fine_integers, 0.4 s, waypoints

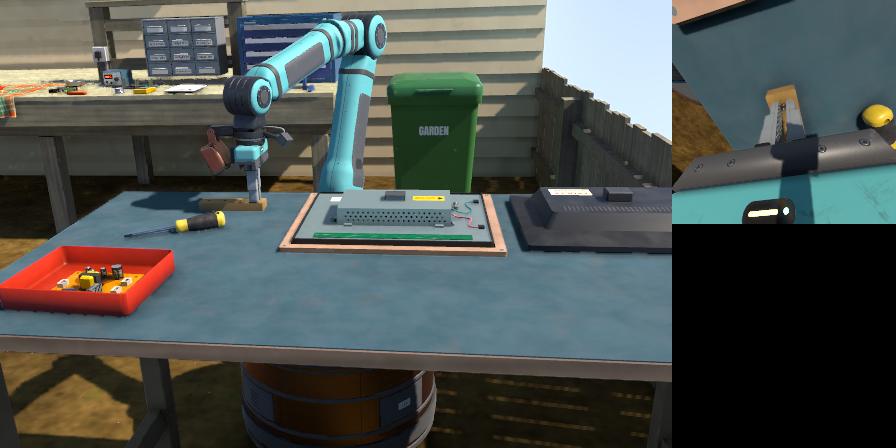R 357 -123 880, 0 0 -100, 100 -2 0, 8. Base. Camera 1706 240 1296, -93 -12 -33, -12 99 -4
35720,-12326,88008,22412,21963,-50,814,0,0,0

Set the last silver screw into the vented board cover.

35781,-12272,89781,22414,21960,-54,0,-19,1,0
